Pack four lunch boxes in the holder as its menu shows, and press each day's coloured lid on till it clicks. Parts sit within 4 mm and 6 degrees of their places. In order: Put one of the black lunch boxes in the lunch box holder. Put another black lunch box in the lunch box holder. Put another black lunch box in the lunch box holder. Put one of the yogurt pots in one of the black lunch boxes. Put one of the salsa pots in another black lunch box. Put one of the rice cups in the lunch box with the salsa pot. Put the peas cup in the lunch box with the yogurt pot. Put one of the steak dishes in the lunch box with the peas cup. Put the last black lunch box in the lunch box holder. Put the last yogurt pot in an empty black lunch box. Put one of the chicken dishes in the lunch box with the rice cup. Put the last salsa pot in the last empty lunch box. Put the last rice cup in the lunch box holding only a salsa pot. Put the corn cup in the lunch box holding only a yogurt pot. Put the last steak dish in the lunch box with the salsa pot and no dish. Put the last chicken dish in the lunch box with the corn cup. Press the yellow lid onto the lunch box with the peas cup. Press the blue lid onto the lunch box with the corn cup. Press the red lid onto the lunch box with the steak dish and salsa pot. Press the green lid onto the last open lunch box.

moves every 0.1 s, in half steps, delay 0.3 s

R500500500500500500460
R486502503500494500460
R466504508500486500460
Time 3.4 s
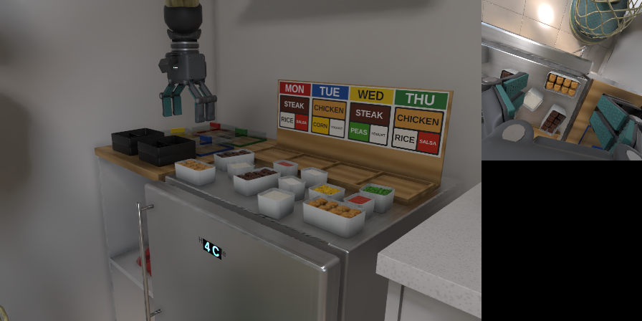C516 R470540477500600500429500571112e469406383

R441508517500478500460
R419514524500470500460e492496542
R404522525500462500460e493498556
R400526525500460500470e490498564
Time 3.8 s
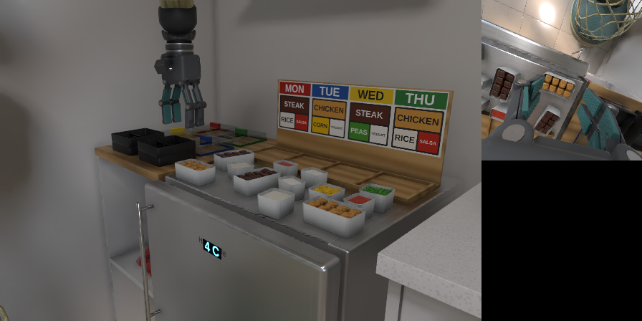C516 R465541478500600500425500566072e469406385

R400528527502460500500e488500571
R400530527502462500500e486504575
R398534526500462502500
R400536527500460502500
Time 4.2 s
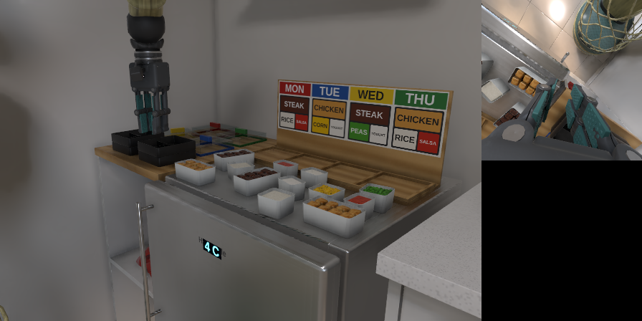C516 R445546484500600499410501543028e466405397

R404538525500462502500
R409538523500464502500e471514589
R425534520502470502500e476516575
R441528517502476502500e479514559
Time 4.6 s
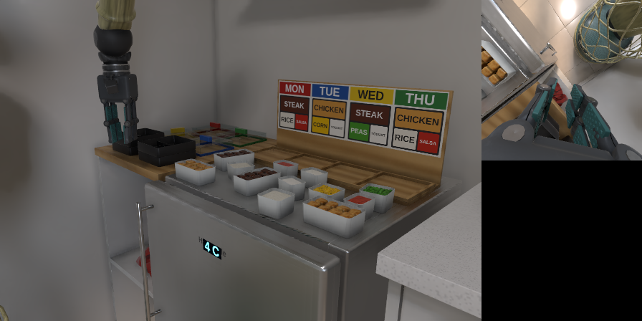C516 R427552489500600500402501518028e462405415

R457520512502484500500e484510543
R472514506500490500500e490508530
R484508503500494502500
R494504502
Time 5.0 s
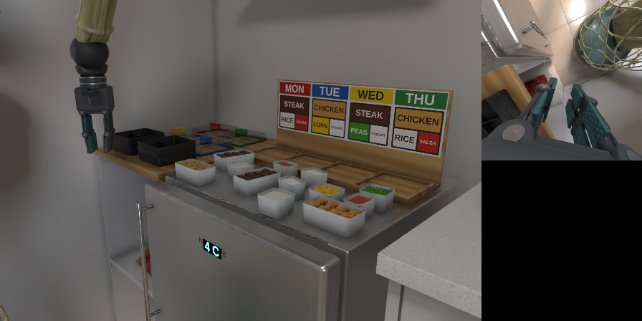C516 R409560493500600500400500494028e455408432

hold
R500500502
hold
hold
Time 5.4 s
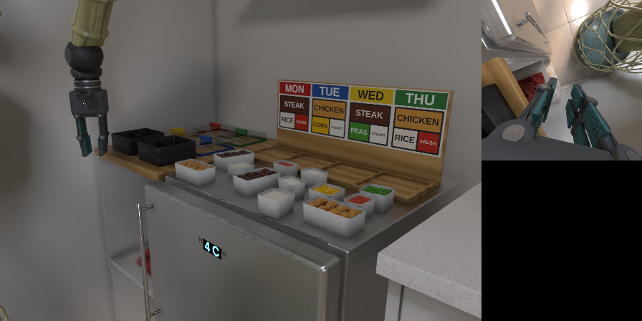C516 R406562494500600500400500490028e454409437

hold
B501500499
B510500491
B525500478
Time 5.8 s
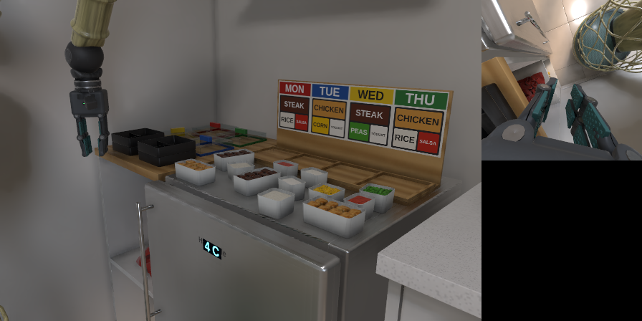C516 R406562494500600500400499490028e454409437

R504502502500500500500 B540499466
B549498457
B552498455
B550498458
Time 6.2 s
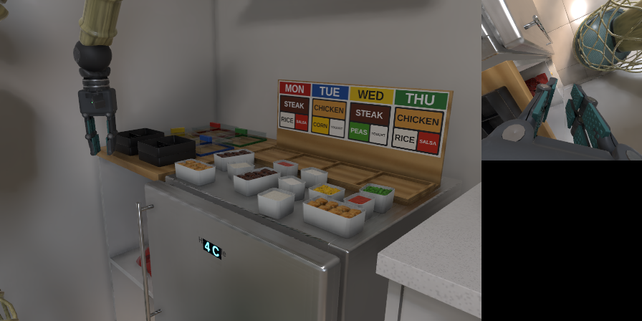C516 R414561496500600500400500495028e458409437

B542499465
B528499477
hold
hold
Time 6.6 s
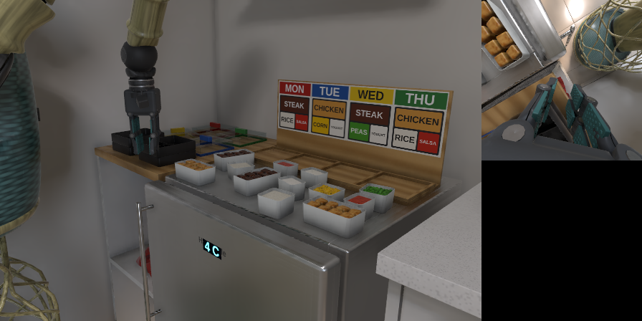C516 R441562499500600500400500508028e476409434

hold
hold
hold
hold
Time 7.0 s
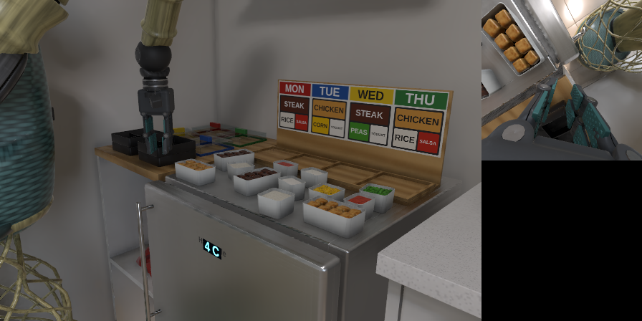C516 R447561499500600500401500510028e483409433

hold
hold
hold
R498480506500498500500
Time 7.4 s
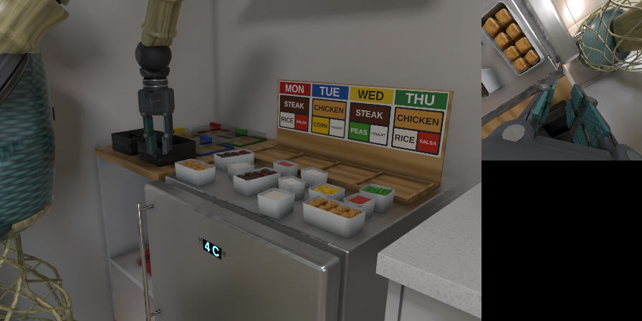C516 R447562499500600500401500510028e483409434

R491460518500492500500
R478460543500482500500
R466474566500472500500e504520534
R461490582500466500500e507530556
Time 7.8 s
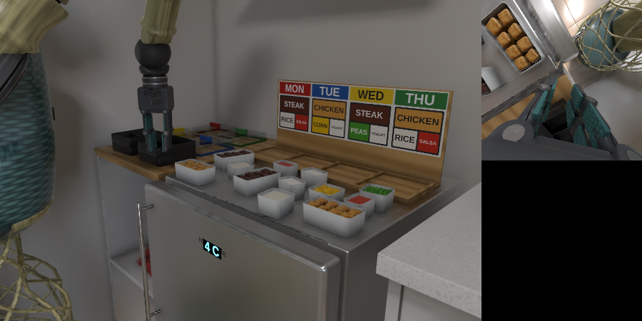C516 R447559500500600500400500509028e482408432

R459498586500466500500e502534566
R459500584500466500500e498536570
R457502584500464500500e498540568
R459502584502464500500e496540566
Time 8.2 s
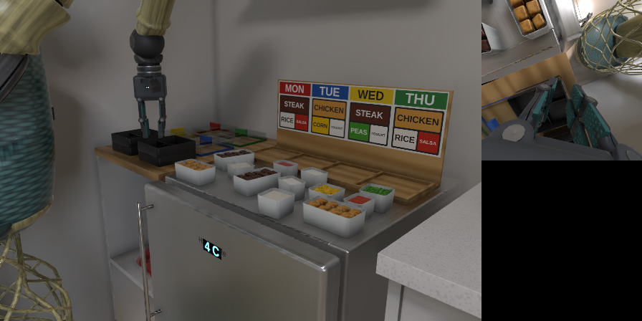C516 R441554512500600500400500491028e483411438

R459504584502464500500e492540566
R461504584500464500500e490542566
R459506584500466500500e488544565
R462506580502468500500e487542561
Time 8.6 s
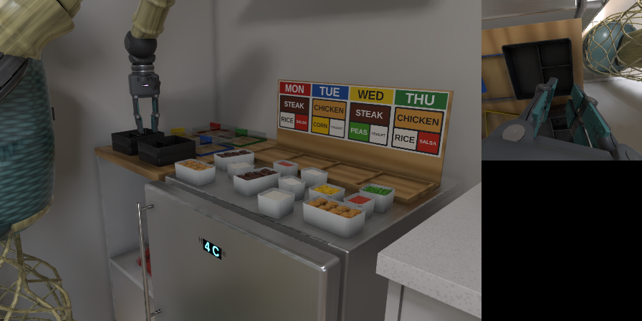C516 R431554533500600500407500463028e483419453

R466508570502470500500e487538555
R471508556502474500500e487534545
R477506545502480500500e488526533
R486504529502488500500e493518522
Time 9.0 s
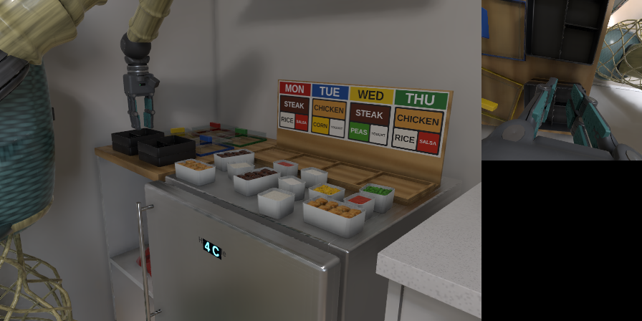C516 R423555550500600499420500440028e480429467

R493504518502494500500
R495504510500496500500
hold
hold
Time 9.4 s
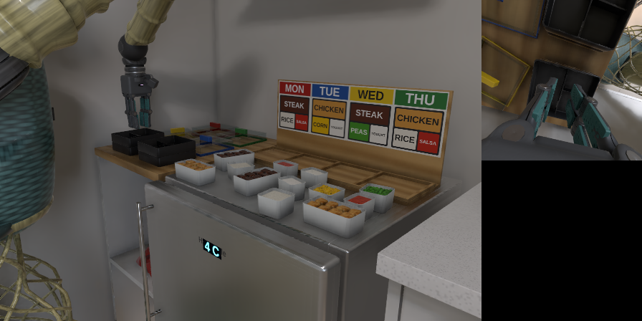C516 R419556559500600500428500431028e478435475

R500500500
hold
hold
R496502496
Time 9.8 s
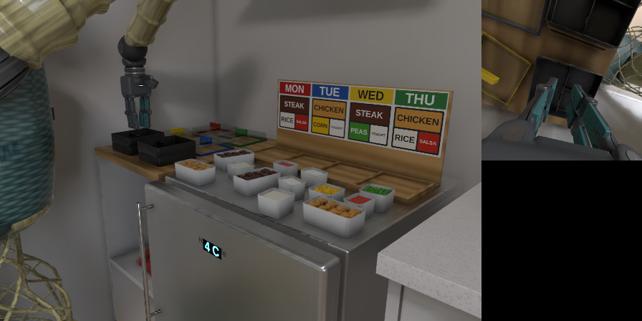C516 R418557560500600500429500430028e478436476

R494508492502498500500
R496518494
R500528498
R500536500
R500536500
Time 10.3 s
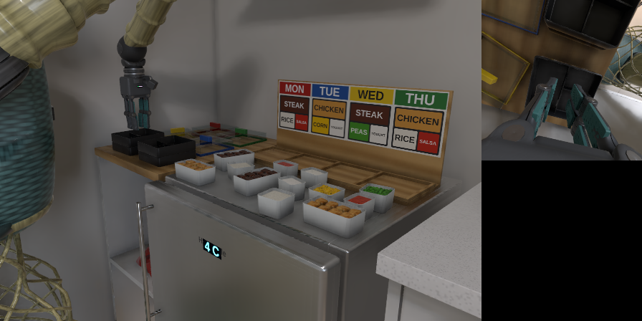C516 R418558559500600500429500429028e477436476

R500528500e503518510
R500518500e504514506
hold
hold
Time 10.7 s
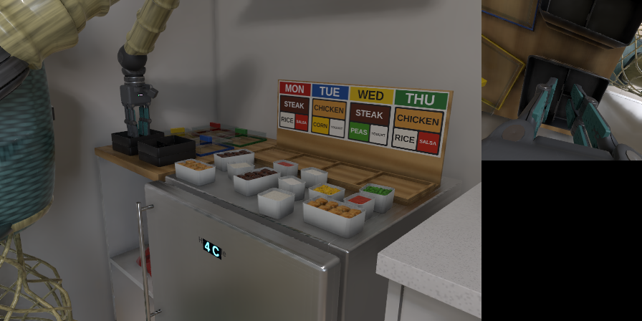C516 R418565559500600500430500429028e477438479

hold
hold
R500500500500500500472
hold
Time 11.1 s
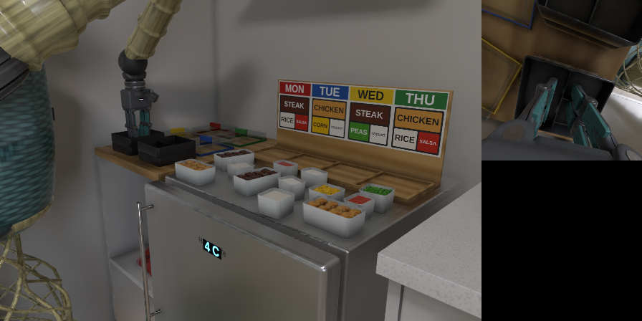C516 R418567559500600501430500429028e477440480

hold
hold
hold
hold
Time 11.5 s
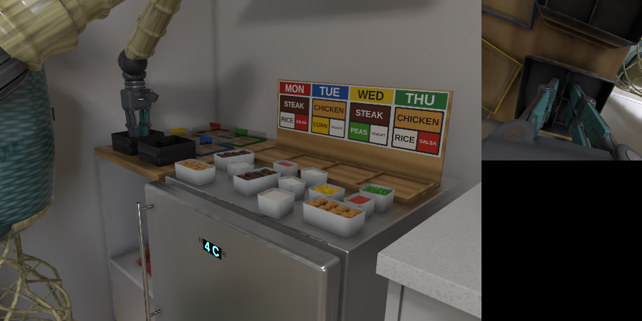C516 R418567559500600501430500429024e477440480

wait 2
R500490498
R504476496
R519450491
R539432480e531470448
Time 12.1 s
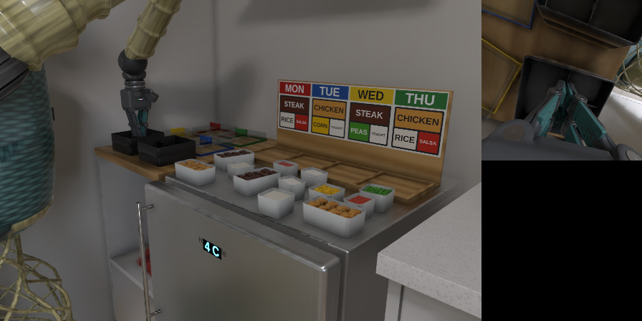C516 R418567559500600500430500429002e477440480

R566440468e548476433
R587466457e556486427
R597488453498502502500e558496425
R601498451e558502425
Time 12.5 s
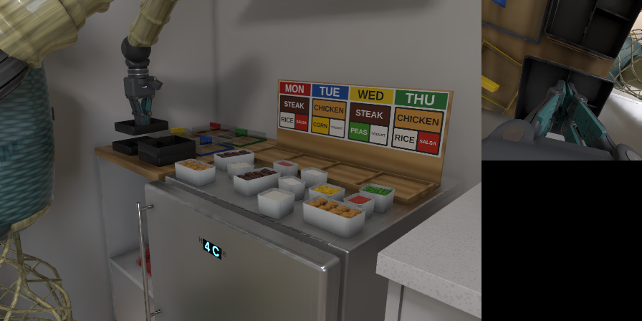C516 R424556556500600501430501429002e480435473

R601502449e554504427
R601502449e550504425
R603502450e548506423
R603500450e546508422
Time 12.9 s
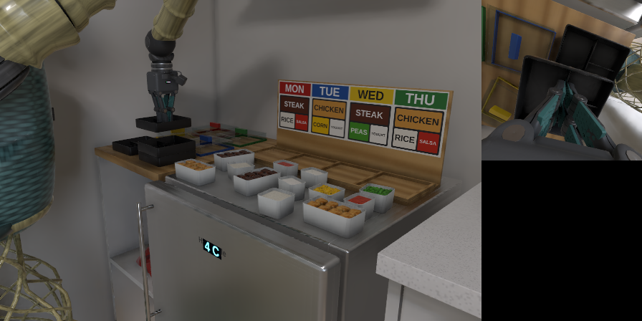C516 R445553546499600500429500430002e493433456

R603500450500502498500e542510420
R601500449e538512422
R601500449e534514422
R603500450e532514424
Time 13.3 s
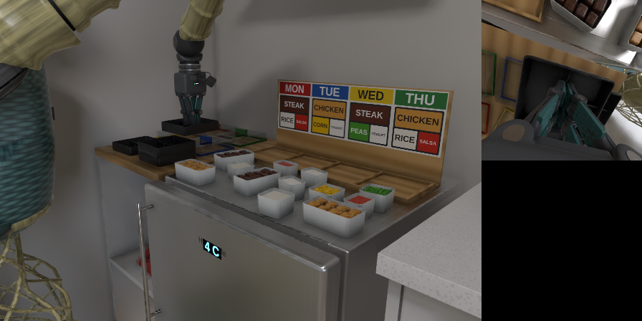C516 R467554534499600501429500430002e504435439

R603502450e530518426
R603504450e526520429
R601506449e524522433
R603506450498502498500e522522435
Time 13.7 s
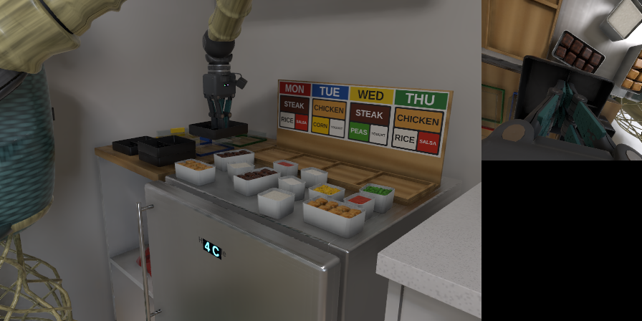C516 R489554523499600501428500430002e511438421

R601506451e520522437
R599506451e517526441
R601506451
R601508449
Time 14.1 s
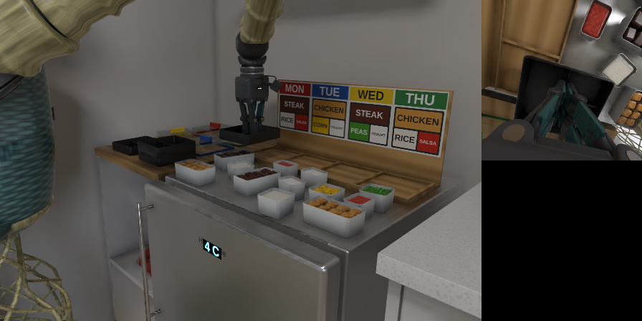C516 R511555512500600500428500431002e517443406

R601508449500502500500
R601508451e513528455
R603508452e512532457
R601512451e510530462
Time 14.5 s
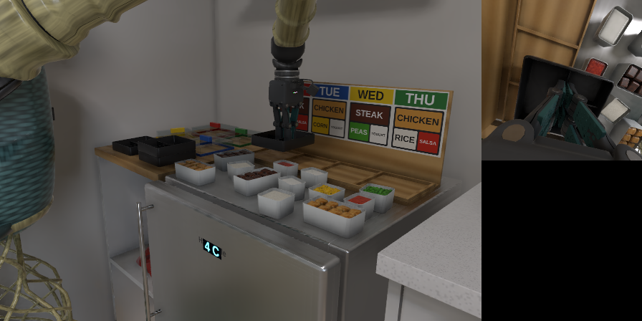C516 R533557501499600500428500431002e520448393

R593516455e508526470
R580520460e509526480
R562528469e509526488
R545530478e508522496
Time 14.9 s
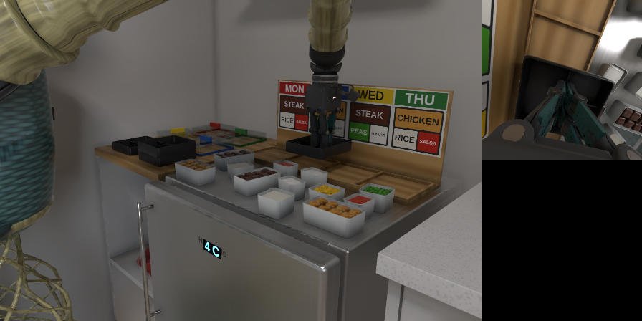C516 R555560490499600500427500431002e523455384

R527526487e506518498
R514514495500502498500
R506506498
R502502500
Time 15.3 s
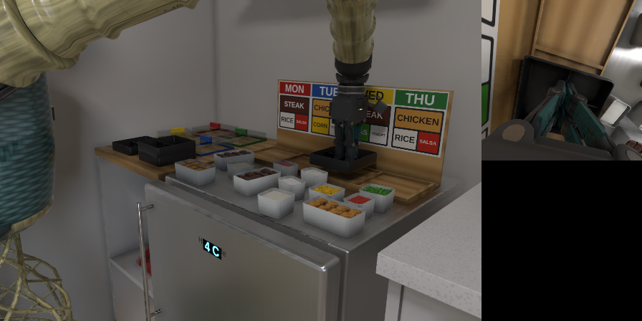C516 R567566483499600500427499431002e525461381

R500500500
R500500500
hold
hold
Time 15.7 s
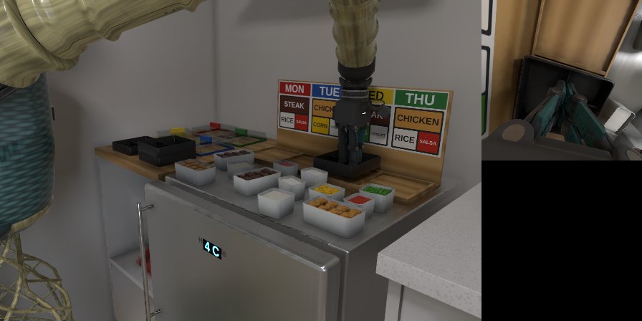C516 R569567483500600500427500432002e525462381

hold
hold
hold
R498498502
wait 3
R498502498
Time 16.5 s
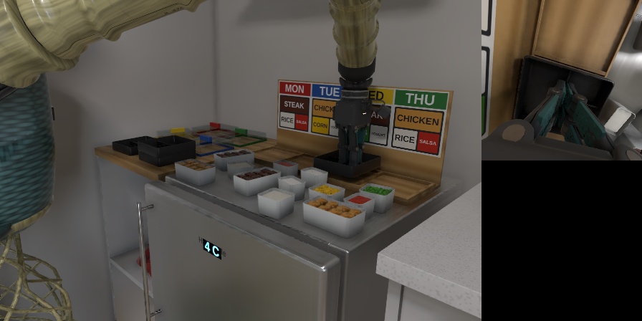C516 R569568483500600500427500432002e525462381

R498506498
R498512498
R498516500
R498518500
R500516500
